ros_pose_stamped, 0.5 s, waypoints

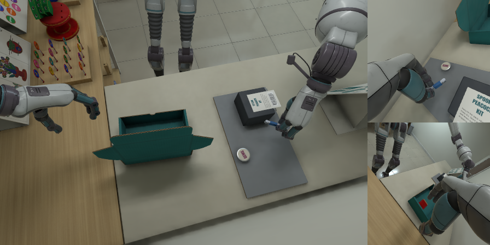R 788 -223 1055, 14 10 -99, -57 82 1, 77, tips 21 9 153, 29 106 155, 6 107 154. L 726 434 942, 0 0 -100, -95 30 0, 7, tips 22 -41 153, 29 -66 154, 6 -71 154. Base. Camera 1036 75 1633, -40 2 -92, -4 100 4
right_pose: {position: {x: 0.7878, y: -0.2230, z: 1.0552}, orientation: {x: -0.299, y: 0.950, z: 0.030, w: 0.081}}
right_gripper: {position: 0.0774}
right_thumb: {thumb_x: 0.0214, thumb_y: 0.0088, thumb_z: 0.1534}
right_index: {index_x: 0.0295, index_y: 0.1065, index_z: 0.1548}
right_middle: {middle_x: 0.0056, middle_y: 0.1067, middle_z: 0.1544}
left_pose: {position: {x: 0.7255, y: 0.4345, z: 0.9417}, orientation: {x: -0.591, y: 0.807, z: -0.003, w: 0.000}}
left_gripper: {position: 0.0066}
left_thumb: {thumb_x: 0.0223, thumb_y: -0.0412, thumb_z: 0.1535}
left_index: {index_x: 0.0295, index_y: -0.0661, index_z: 0.1537}
left_middle: {middle_x: 0.0055, middle_y: -0.0705, middle_z: 0.1544}
base: {forward: 0.0000, left: 0.0000, turn_left: 0.000}

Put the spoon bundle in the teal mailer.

right_pose: {position: {x: 0.7875, y: -0.2230, z: 1.0553}, orientation: {x: -0.299, y: 0.950, z: 0.030, w: 0.081}}
right_thumb: {thumb_x: 0.0214, thumb_y: 0.0089, thumb_z: 0.1534}
right_middle: {middle_x: 0.0056, middle_y: 0.1068, middle_z: 0.1543}
left_pose: {position: {x: 0.7103, y: 0.3215, z: 0.9456}, orientation: {x: -0.489, y: 0.872, z: -0.003, w: 0.002}}
left_gripper: {position: 0.0000}
left_thumb: {thumb_x: 0.0192, thumb_y: -0.0503, thumb_z: 0.1505}
left_index: {index_x: 0.0294, index_y: -0.0626, index_z: 0.1524}
left_middle: {middle_x: 0.0065, middle_y: -0.0641, middle_z: 0.1521}
base: {forward: 0.0000, left: 0.0001, turn_left: 0.000}
